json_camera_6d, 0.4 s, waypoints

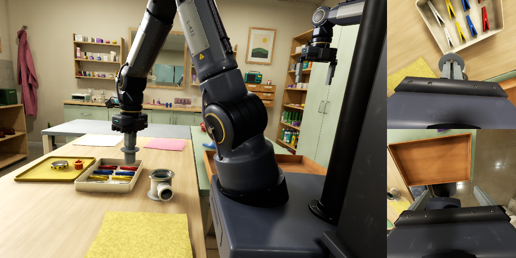R 466 -187 787, -7 98 21, 100 6 4, 110. L -209 71 667, -10 97 22, 48 -15 86, 5. Base. Camera 1184, 7 -97 -21
{"right": {"position": [0.466, -0.187, 0.787], "rotation": [-0.029, -0.211, 0.977, 0.997, 0.060, 0.043], "gripper": 0.110}, "left": {"position": [-0.209, 0.071, 0.667], "rotation": [-0.873, -0.190, 0.449, 0.478, -0.153, 0.865], "gripper": 0.005}, "base": [0.000, 0.000, 0.000]}

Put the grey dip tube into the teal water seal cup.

{"right": {"position": [0.466, -0.187, 0.787], "rotation": [-0.029, -0.213, 0.977, 0.997, 0.062, 0.043], "gripper": 0.110}, "left": {"position": [-0.118, 0.084, 0.655], "rotation": [-0.874, -0.184, 0.451, 0.478, -0.154, 0.865], "gripper": 0.008}, "base": [0.000, 0.000, 0.000]}
